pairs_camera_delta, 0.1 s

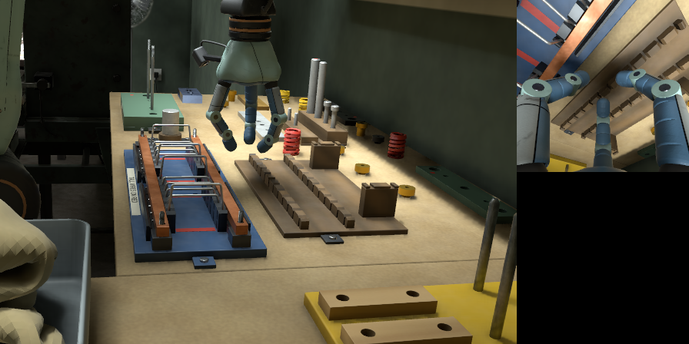R -16 -48 918, -2 94 33, 90 -12 42, 36, tips 0 -26 147, 22 13 146, -22 13 147. Base. Camera 304, 7 -95 -30

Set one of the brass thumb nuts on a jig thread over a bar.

position x=+33 y=-17 z=+44 rotation rx=+1.9 ry=-6.2 rz=-5.0 grip=+1 index index_x=+1 index_y=+0 index_z=+0 middle middle_x=-1 middle_y=+0 middle_z=+0 | base forward=+0 left=+0 turn_left=+0.0
